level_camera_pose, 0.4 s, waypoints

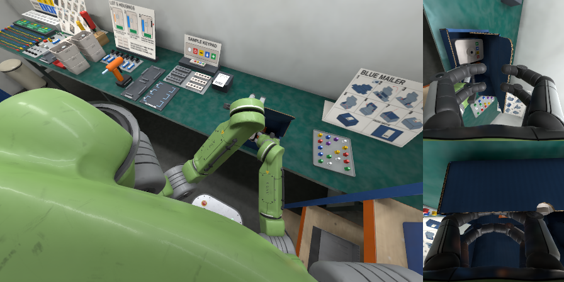R 284 641 356, 30 71 64, -91 0 42, 0, tips 19 -7 130, 18 4 131, -18 5 131, -18 -6 131. L 162 447 369, 31 70 64, 31 -71 63, 23, tips 18 20 131, 18 -19 131, -18 -21 130, -18 20 131. Base. Camera 720, 0 88 47, 100 0 0
R571660339530571564409500542000t500500500i500500500m500500500r500500500 L541612342531570564531429563023t500500500i500500500m500500500r500500500 B500500500

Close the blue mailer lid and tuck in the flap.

Rt500505497i500492495m500491495r500509495 L542607345530573562533431565022t500499500m500501500
